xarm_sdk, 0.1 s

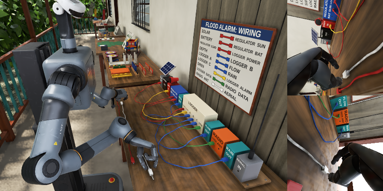R 380 -320 860, 10 -66 -74, 98 -5 18, 13, tips 17 26 123, 25 67 125, 6 44 75, -13 41 67. L 263 317 861, -10 67 -74, -92 -35 -19, 12, tips 17 -26 124, 25 -67 125, 6 -44 75, -13 -40 67. Base. Camera 289 -891 1499, 10 89 -45, 99 -12 -1
right.set_servo_cartesian([379.9, -320.4, 860.3, 166.2, 40.4, 78.1])
right.set_gripper_position(112)
right.move_thumb(16.8, 26.1, 123.2)
right.move_index(25.3, 66.5, 124.9)
right.move_middle(5.6, 43.9, 74.8)
right.move_ring(-13.1, 40.5, 66.6)
left.set_servo_cartesian([263.0, 317.4, 861.3, -165.8, 40.4, -60.0])
left.set_gripper_position(109)
left.move_thumb(17.0, -26.5, 123.9)
left.move_index(25.3, -66.6, 124.8)
left.move_middle(5.6, -44.0, 74.7)
left.move_ring(-13.1, -40.3, 66.5)
base.move(0.0, 0.0, 0.0)

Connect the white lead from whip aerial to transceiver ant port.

right.set_servo_cartesian([379.9, -320.5, 842.0, 166.2, 40.3, 78.2])
right.set_gripper_position(116)
right.move_thumb(16.7, 25.3, 123.2)
right.move_index(24.6, 66.6, 124.8)
right.move_middle(5.6, 44.2, 74.5)
right.move_ring(-13.2, 40.5, 66.7)
left.set_servo_cartesian([262.9, 316.9, 842.2, -166.1, 40.7, -60.0])
left.set_gripper_position(108)
left.move_thumb(17.1, -26.5, 124.0)
left.move_index(25.3, -66.8, 124.7)
left.move_middle(5.6, -44.0, 74.9)
left.move_ring(-13.2, -40.3, 66.6)
